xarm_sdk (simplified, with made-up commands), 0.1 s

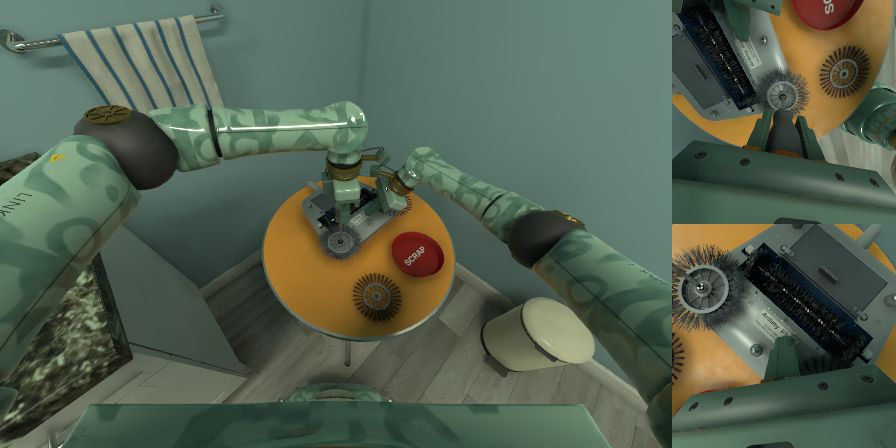R 610 -102 811, 3 52 -86, 99 13 11, 0. L 504 -18 928, -2 -2 -100, -99 -12 2, 32. Base. Head 0 52. Camera 151 0 1335, 62 0 -79, 0 -100 0
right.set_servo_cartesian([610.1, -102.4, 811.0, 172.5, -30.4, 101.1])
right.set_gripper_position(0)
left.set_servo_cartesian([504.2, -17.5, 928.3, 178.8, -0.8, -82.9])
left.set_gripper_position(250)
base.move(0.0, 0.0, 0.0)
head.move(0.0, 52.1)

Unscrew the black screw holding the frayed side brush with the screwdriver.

right.set_servo_cartesian([610.5, -102.4, 803.1, 172.6, -30.1, 101.1])
left.set_servo_cartesian([507.5, -17.0, 923.9, 178.7, -0.8, -56.3])
left.set_gripper_position(0)
